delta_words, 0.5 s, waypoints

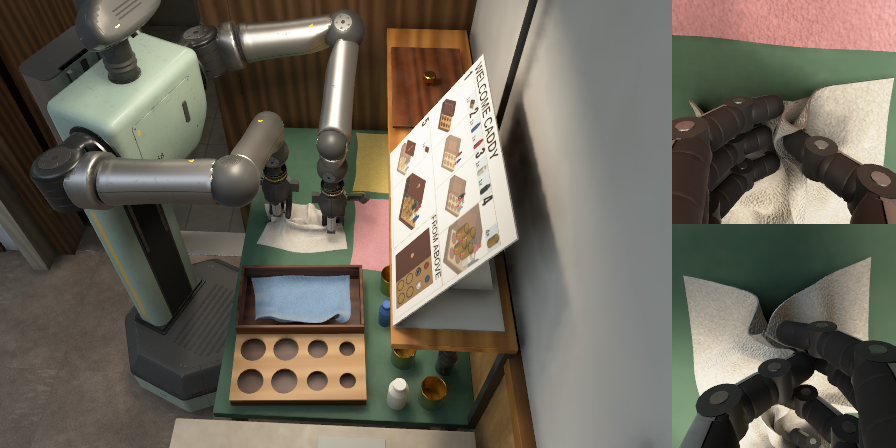R -156 1215 1002, -1 100 1, 9 0 100, 0, tips 0 11 138, 23 5 142, 0 21 149, -23 -6 141. L -12 1249 985, 0 100 2, -8 2 -100, 6, tips 0 9 141, 23 -10 144, 0 -15 145, -23 -9 145. Base. Camera 2065, 0 78 62, 100 0 0

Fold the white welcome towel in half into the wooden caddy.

R right 0t500509492i500501500m500477492r500500500 L right 0 open 3t500500501i500501501m500501501r500502501 B500500500
